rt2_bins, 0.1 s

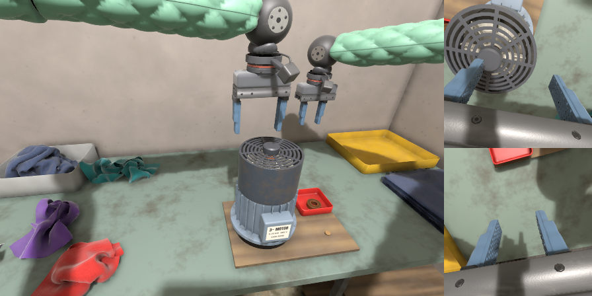R 666 -549 283, 0 0 -100, 23 97 0, 46. L 539 -277 361, 0 0 -100, 22 98 0, 85. Camera 146 -41 567, 81 -31 -50, -36 -93 0

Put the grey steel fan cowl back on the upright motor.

0 128 128 128 128 128 128 149 128 148 129 128 128 128 0
